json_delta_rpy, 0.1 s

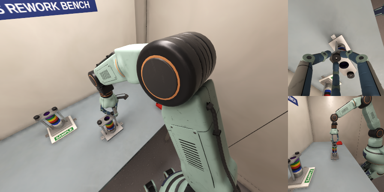R 455 181 1017, 1 1 -100, -70 71 0, 29, tips 0 -23 147, 18 11 146, -20 12 145. Base. Camera 47 175 1515, 64 -31 -70, -43 -90 0

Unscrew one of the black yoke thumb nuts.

{"arm": {"rotation": {"roll": 0.1, "pitch": 0.2, "yaw": -12.7}, "grip": 0.21}}
